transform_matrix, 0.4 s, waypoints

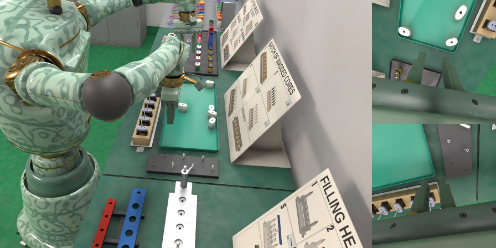R 453 -196 138, 0 0 -100, -15 -99 0, 18. L 542 233 170, 7 -12 -99, -99 8 -8, 30. Base. Camera 411 -941 678, 10 79 -60, 100 -8 5
right matrix: 0.989 -0.150 -0.004 0.453 -0.150 -0.989 -0.002 -0.196 -0.004 0.002 -1.000 0.138; gripper: 0.018
left matrix: -0.090 -0.993 0.074 0.542 -0.990 0.081 -0.119 0.233 0.112 -0.084 -0.990 0.170; gripper: 0.030
base: 0.000 0.000 0.000

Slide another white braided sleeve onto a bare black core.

right matrix: 0.990 -0.144 -0.007 0.463 -0.144 -0.990 -0.005 -0.277 -0.007 0.006 -1.000 0.109
